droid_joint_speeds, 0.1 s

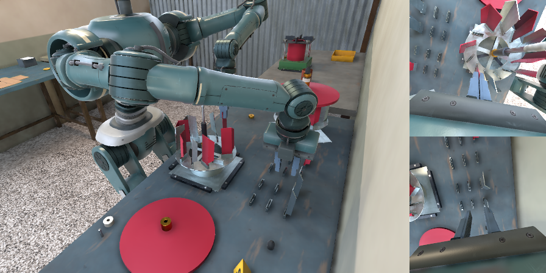R joints 98 18 -113 62 -63 70 -55, 576 -88 161, -3 20 -98, 100 4 -3, 28. L joints 108 37 -111 132 -89 62 7, 321 71 188, 5 -21 -98, -100 -8 -3, 0. Torso joints 407. Base. Camera 663 -596 561, -46 72 -52, 86 51 -6

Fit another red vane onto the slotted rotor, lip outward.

[-0.17, -0.13, 0.00, -0.27, -0.02, -0.06, -0.04, 0.74, 0.00, 0.00, 0.00, 0.01, 0.00, 0.00, 0.01, 1.00, 0.001, 0.000, 0.000, 0.00]
